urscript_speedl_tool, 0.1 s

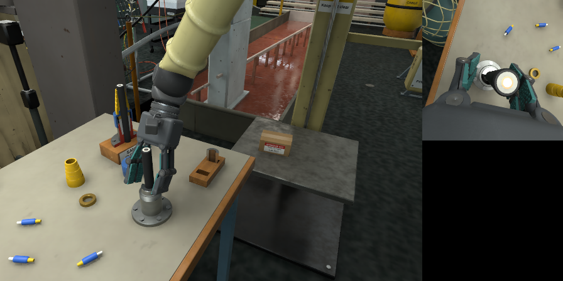R -124 412 483, -22 87 -44, -90 -1 44, 60. Camera 513, 2 53 85, 100 -4 0

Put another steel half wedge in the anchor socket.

speedl(in_tool([0.000, 0.000, 0.000, 0.00, 0.00, 0.00]), a=5)
rq_move(118)
